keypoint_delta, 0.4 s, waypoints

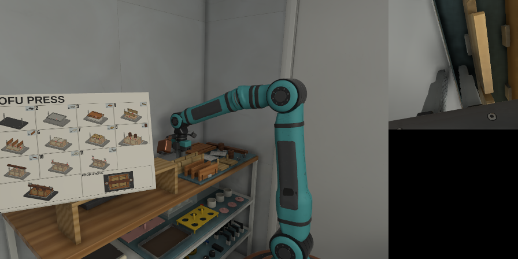R -66 463 1273, 0 100 0, 76 0 -65, 18. Base. Camera 489, 0 22 98, 100 -1 0

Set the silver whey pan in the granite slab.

R500498500513499488486499511
